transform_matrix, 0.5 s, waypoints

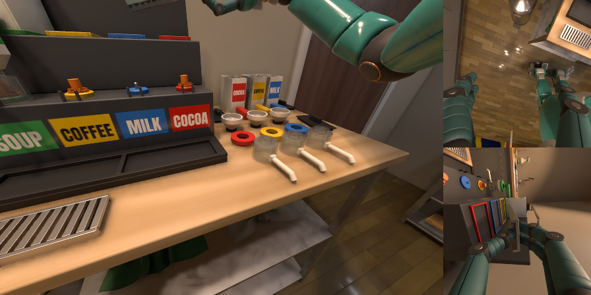R 552 -295 311, 30 95 -10, 3 10 99, 0, tips 0 -9 145, 12 7 145, -12 7 146. L 266 339 282, 0 0 -100, 0 -100 0, 126, tips 0 75 145, 12 -74 147, -12 -74 147. Base. Head -38 31. Camera 167 -55 178, 67 -52 -52, -61 -79 0
right matrix: -0.952 0.026 0.304 0.552 0.305 0.100 0.947 -0.295 -0.006 0.995 -0.103 0.311; gripper: 0.000; thumb: 0.000 -0.009 0.145; index: 0.012 0.007 0.145; middle: -0.012 0.007 0.146
left matrix: 1.000 0.000 -0.001 0.266 0.000 -1.000 0.002 0.339 -0.001 -0.002 -1.000 0.282; gripper: 0.126; thumb: 0.000 0.075 0.145; index: 0.012 -0.074 0.147; middle: -0.012 -0.074 0.147
base: 0.000 0.000 0.000
head: -0.661 0.547

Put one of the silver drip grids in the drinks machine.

right matrix: -0.955 0.017 0.296 0.549 0.297 0.077 0.952 -0.296 -0.006 0.997 -0.078 0.275; thumb: 0.000 0.020 0.129; index: 0.012 -0.020 0.128; middle: -0.012 -0.021 0.128
